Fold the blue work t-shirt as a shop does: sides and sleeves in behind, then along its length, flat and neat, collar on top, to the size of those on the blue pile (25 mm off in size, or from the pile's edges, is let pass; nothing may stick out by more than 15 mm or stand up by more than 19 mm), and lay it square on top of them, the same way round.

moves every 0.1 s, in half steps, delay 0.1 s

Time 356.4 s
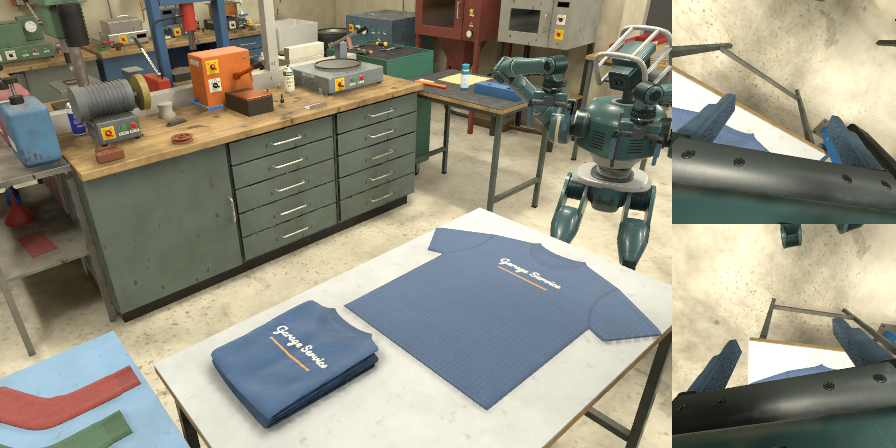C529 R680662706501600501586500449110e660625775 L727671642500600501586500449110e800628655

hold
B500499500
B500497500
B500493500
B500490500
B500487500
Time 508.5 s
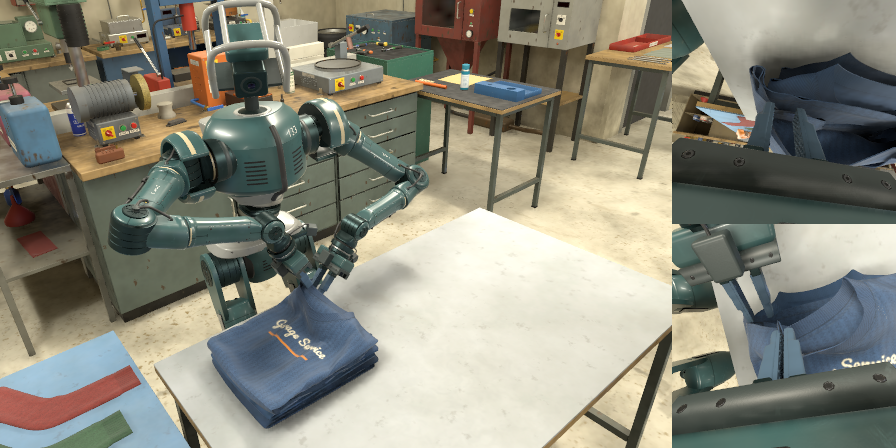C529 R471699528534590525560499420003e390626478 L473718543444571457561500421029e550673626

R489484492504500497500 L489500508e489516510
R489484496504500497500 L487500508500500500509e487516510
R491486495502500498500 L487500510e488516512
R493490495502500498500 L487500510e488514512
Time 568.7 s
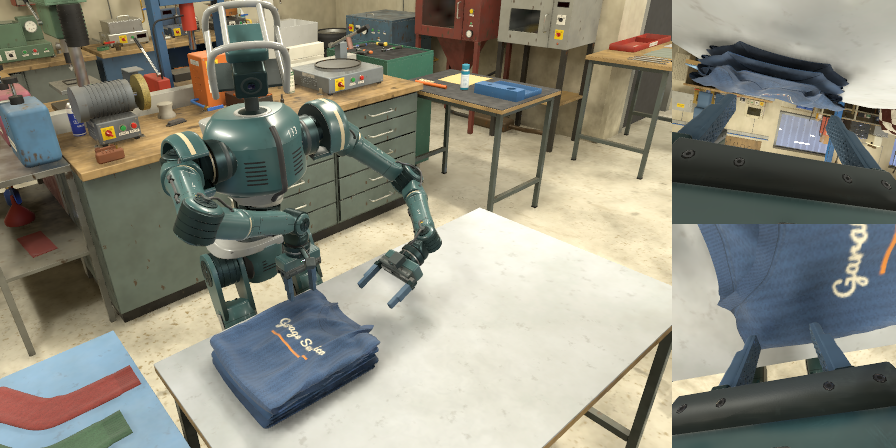C529 R467715537501600499421500439060e426628483 L515712531429543445561500421108e548675635

R500536500 Le504494499
R500526500
R500514498
hold
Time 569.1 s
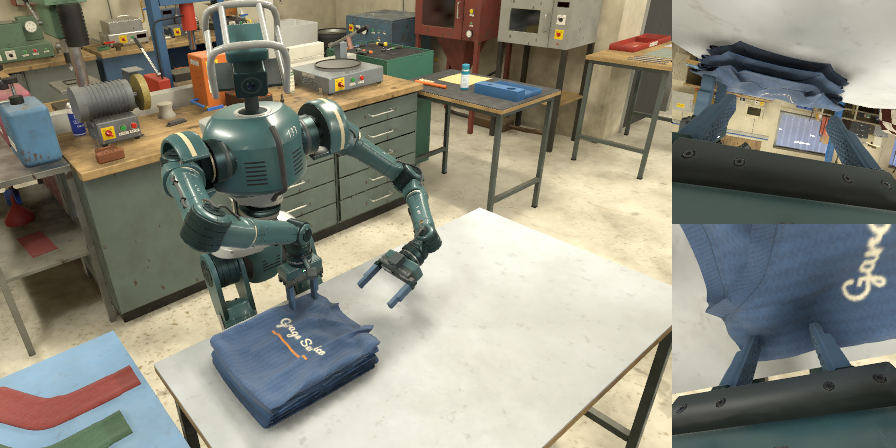C529 R467721536501600499420500439060e427631484 L515712531429543445561500421108e549675635

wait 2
R500504500
R500508500
hold
R500498500
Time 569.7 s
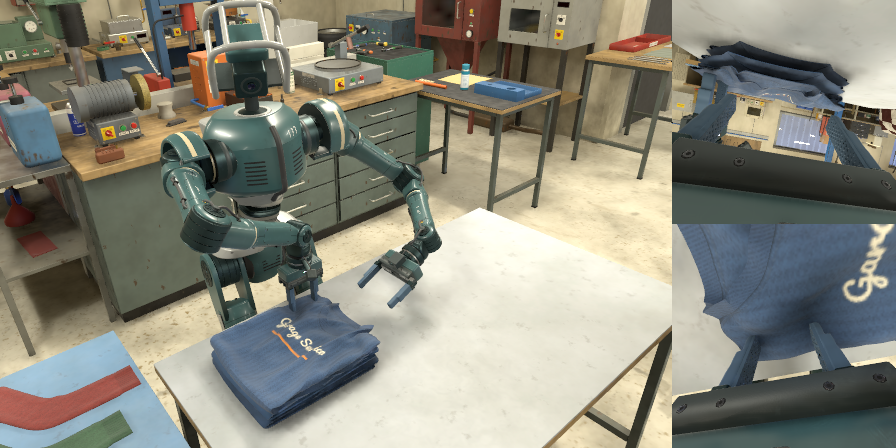C529 R467722536501600499420500439060e427632484 L515712531429543445561500421108e549675635

R500470500
R496446499
R471460482
R451488467
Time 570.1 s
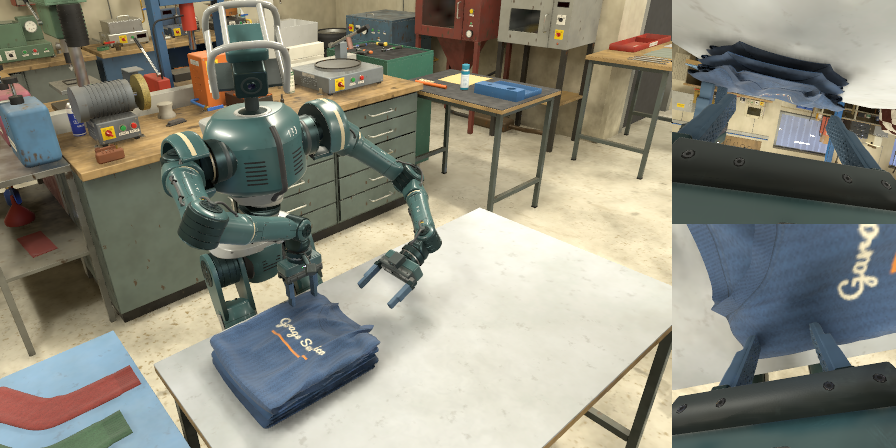C529 R466714536501600499421500439060e423627482 L515712531429543445561500421108e549675635

R460522474e462500487
R487540492e498518498
R500538500
R502526500
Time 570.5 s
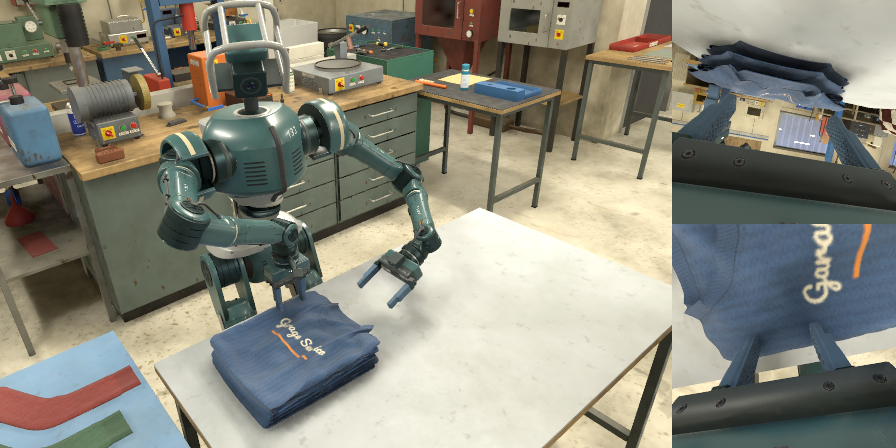C529 R460720532501600500421500439060e418629480 L515712531429543445561500421108e549675635

R500514500
R500502500
R500472500
R493446497
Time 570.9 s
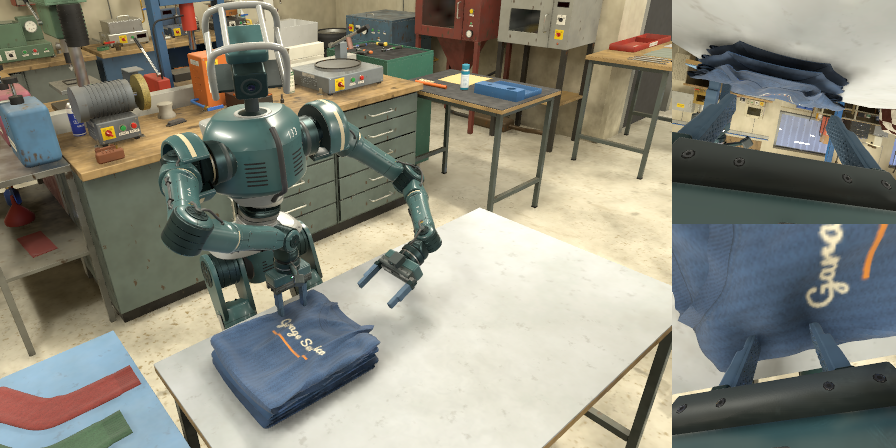C529 R460721532501600500421500439060e418629480 L515712531429543445561500421108e549675635

R473456480
R450484461e431472486
R436500451
R436502451e400502492
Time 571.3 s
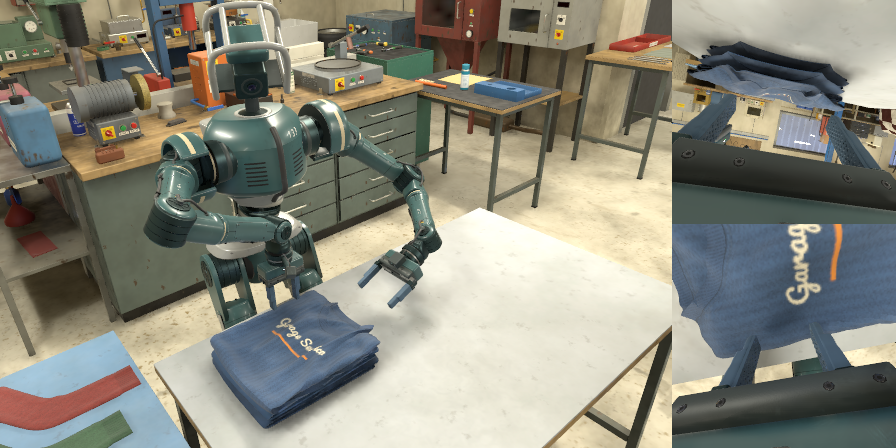C529 R452714526501600500421500439060e404623478 L515712530429543445561500421108e549675635

R436500451e383520499
R443504454e386528507
R463524471e436532507 Le500502500
R488542490e486536504
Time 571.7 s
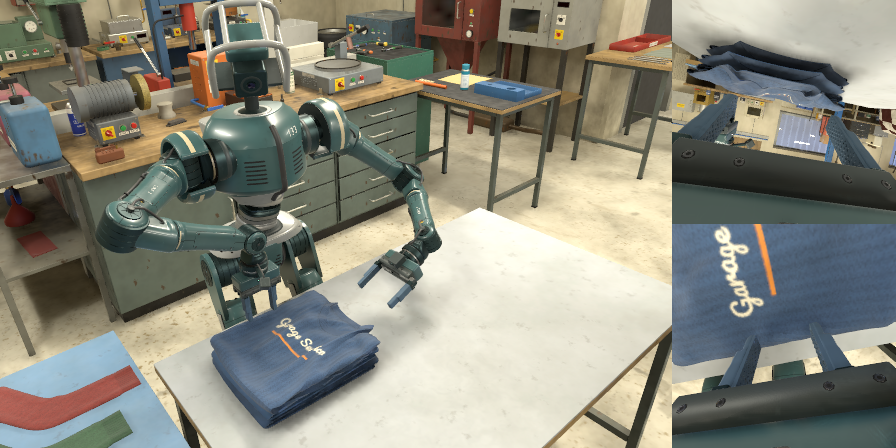C529 R439715516501600500420501439060e382628479 L515712531429543445561500421108e548675635

R500540500e502536502
R502528502e502530502
R500514500e498514500
R500500500e498502500
